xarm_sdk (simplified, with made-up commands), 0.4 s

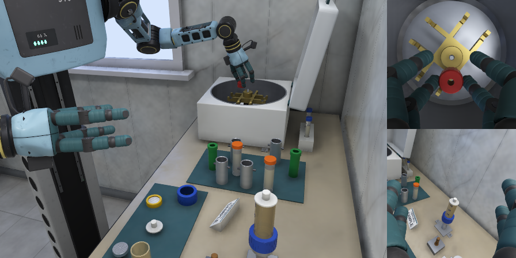R 518 -131 401, 40 91 -10, 89 -36 29, 112, tips 19 -66 131, 19 66 131, -19 66 131, -19 -66 131. L 264 642 215, 19 31 -93, 85 -52 0, 41, tips 18 28 131, 19 -28 131, -19 -22 135, -19 21 135. Base. Camera 903 -361 602, -61 65 -45, 75 66 -5
right.set_servo_cartesian([518.0, -130.9, 400.7, 109.5, -71.9, 137.4])
right.set_gripper_position(850)
right.move_thumb(18.6, -65.8, 131.2)
right.move_index(18.6, 65.7, 131.2)
right.move_middle(-18.6, 65.7, 131.2)
right.move_ring(-18.6, -65.7, 131.2)
left.set_servo_cartesian([263.7, 642.4, 215.0, -179.8, -21.2, 58.3])
left.set_gripper_position(309)
left.move_thumb(18.0, 28.4, 130.9)
left.move_index(18.6, -28.4, 131.0)
left.move_middle(-18.6, -21.8, 135.2)
left.move_ring(-18.6, 20.9, 134.9)
base.move(0.0, 0.0, 0.0)

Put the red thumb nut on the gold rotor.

right.set_servo_cartesian([517.9, -131.1, 400.7, 109.7, -72.0, 137.2])
left.set_servo_cartesian([271.6, 652.4, 217.7, -179.8, -21.2, 58.3])
left.set_gripper_position(311)
left.move_index(18.6, -28.2, 131.0)
left.move_middle(-18.6, -10.1, 132.5)
left.move_ring(-18.6, 9.4, 132.1)
